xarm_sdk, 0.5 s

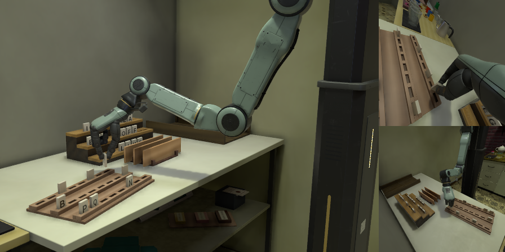R 608 264 88, 3 4 -100, 57 82 5, 0, tips 19 43 148, 22 66 151, 8 53 78, -13 51 69. Base. Camera -456 1198 477, 59 -78 -20, -80 -60 1
arm.set_servo_cartesian([608.3, 263.6, 88.1, 177.0, -0.2, 144.9])
arm.set_gripper_position(0)
arm.move_thumb(19.4, 43.2, 148.4)
arm.move_index(21.9, 65.6, 150.8)
arm.move_middle(8.2, 53.4, 78.1)
arm.move_ring(-13.3, 50.6, 69.2)
base.move(0.0, 0.0, 0.0)

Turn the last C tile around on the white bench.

arm.set_servo_cartesian([645.7, 239.0, 83.3, 176.8, -0.2, 166.1])
arm.set_gripper_position(1)
arm.move_thumb(20.5, 50.5, 146.5)
arm.move_index(23.0, 57.8, 148.4)
arm.move_middle(8.2, 53.4, 77.9)
arm.move_ring(-13.3, 50.6, 69.1)
